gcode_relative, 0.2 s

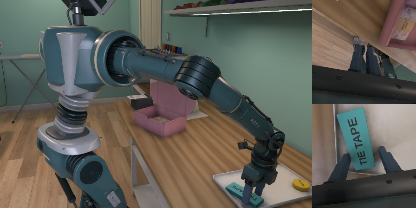R 241 -616 21, 0 11 -99, 99 -11 -2, 61. L 415 231 190, -1 -16 -99, -4 -99 16, 10. Base. Camera -436 -874 530, 67 68 -31, 72 -70 1

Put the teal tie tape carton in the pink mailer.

T1 G91 G1 X-0.3 Y0.1 Z-0.2 A0.0 B0.0 C0.0 S58.2
